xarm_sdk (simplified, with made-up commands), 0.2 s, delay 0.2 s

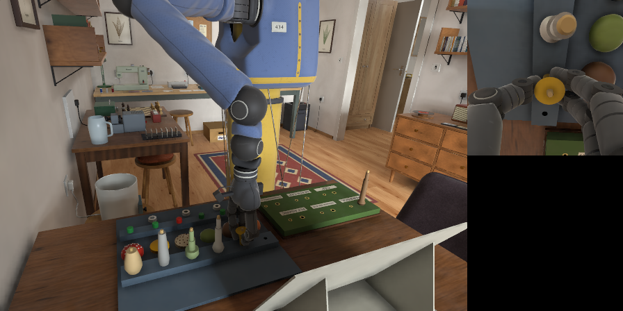R 733 -449 810, -1 1 -100, -100 -1 1, 8, tips 0 -15 177, 15 16 178, -15 16 178. Base. Camera 1310 -721 1293, -86 35 -36, 37 93 3
arm.set_servo_cartesian([732.6, -448.7, 810.2, 179.7, 0.8, -89.5])
arm.set_gripper_position(45)
arm.move_thumb(0.0, -15.0, 176.5)
arm.move_index(15.2, 15.6, 177.9)
arm.move_middle(-15.2, 15.6, 178.0)
base.move(0.0, 0.0, 0.0)

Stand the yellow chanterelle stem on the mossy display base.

arm.set_gripper_position(5)
arm.move_thumb(0.0, -11.3, 175.2)
arm.move_index(15.2, 13.5, 177.0)
arm.move_middle(-15.2, 13.3, 177.1)
base.move(0.0, -0.2, 0.0)
